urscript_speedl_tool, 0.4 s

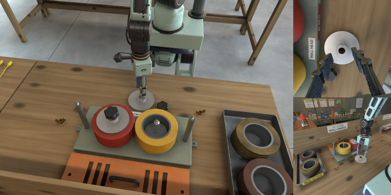R -17 653 577, 0 100 -1, -24 0 97, 53. Base. Camera 729, 1 77 63, 100 -1 0

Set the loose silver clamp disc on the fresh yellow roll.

speedl(in_tool([0.001, -0.002, 0.086, 0.00, 0.00, 0.00]), a=5)
rq_move(157)
set_base([0.000, 0.000, 0.000])
